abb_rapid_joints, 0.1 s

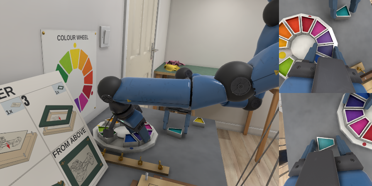R joints -4 -1 113 33 -98 -62, 453 -71 829, 15 55 -82, 96 -27 -1, 70. L joints -11 50 36 30 -105 -121, 591 5 836, -41 -41 -82, -70 71 0, 55. Torso joints 624. Base. Camera 606 625 1182, -1 -95 -30, -100 -2 7
T_ROB_R: MoveAbsJ [-3.6,-0.8,113.3,33.3,-98.2,-61.6], vmax, fine, tool0;
T_ROB_R: g_MoveTo 70.1;
T_ROB_L: MoveAbsJ [-11.3,49.7,35.6,29.6,-104.8,-121.2], vmax, fine, tool0;
T_ROB_L: g_MoveTo 55.1;
Set_torso [623.6];
Set_base [0.0,0.0,0.0];

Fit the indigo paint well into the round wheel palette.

T_ROB_R: MoveAbsJ [-3.6,-0.7,113.2,33.3,-98.2,-61.6], vmax, fine, tool0;
T_ROB_R: g_MoveTo 44.1;
T_ROB_L: MoveAbsJ [-11.3,50.0,34.7,29.5,-104.3,-121.5], vmax, fine, tool0;
T_ROB_L: g_MoveTo 70.2;
Set_base [0.1,0.1,0.0];
